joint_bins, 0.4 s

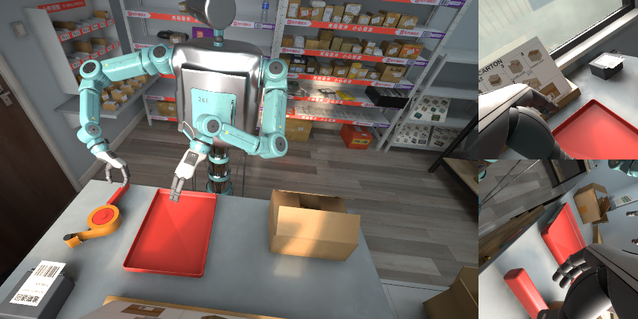R joints 54 73 -84 96 -59 31 74, 424 -333 86, 42 0 -91, 1 100 0, 45, tips 15 17 124, 21 77 125, 4 77 125. L joints 50 11 -48 103 21 -90 59, 505 -1 244, 3 -26 -96, -100 2 -4, 96, tips 15 9 124, 21 -102 125, 4 -103 126. Torso joints 459. Base. Camera 957 248 797, -75 -10 -66, -19 98 6

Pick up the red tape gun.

122 117 130 112 135 128 116 120 128 128 128 128 128 128 128 128 128 128 128 128 127 128 128 128 255 128 128 128 128 128 128 128 128 128 128 128 128 128
